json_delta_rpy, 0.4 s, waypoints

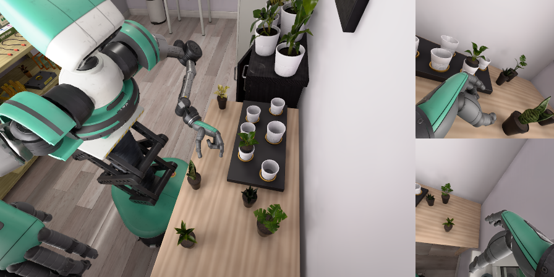R 372 -380 363, 2 14 -99, 99 -15 0, 96, tips 15 -12 123, 21 106 124, 4 106 125, -13 107 122, -28 104 102. L 438 29 67, 36 -82 -43, -92 -40 0, 40, tips 15 -9 124, 15 -85 126, 6 -44 74, -10 -41 66, -21 -39 60. Camera 645 -356 723, -30 54 -79, 91 40 -7

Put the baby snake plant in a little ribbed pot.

{"right": {"position": {"x": -0.3, "y": -0.1, "z": -0.3}}, "left": {"position": {"x": -20.4, "y": -52.0, "z": 8.2}, "rotation": {"roll": 5.5, "pitch": 2.2, "yaw": -18.9}, "grip": 0.43, "index": {"index_x": 0.0, "index_y": 0.5, "index_z": 0.0}, "middle": {"middle_x": 0.0, "middle_y": 0.0, "middle_z": -0.3}, "ring": {"ring_x": 0.0, "ring_y": 0.0, "ring_z": -0.3}, "little": {"little_x": 0.0, "little_y": -0.1, "little_z": -0.3}}}
